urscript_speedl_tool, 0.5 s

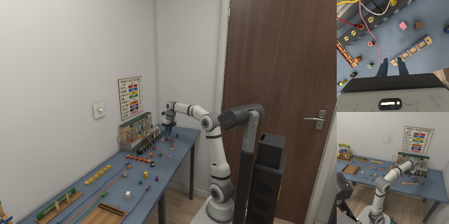R -10 518 1201, -15 99 -6, 71 15 69, 26. Base. Camera 622, 0 27 96, 100 1 0

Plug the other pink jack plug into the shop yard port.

speedl(in_tool([-0.120, -0.088, 0.042, -0.05, -0.63, 0.35]), a=5)
rq_move(194)
set_base([0.000, 0.000, 0.000])
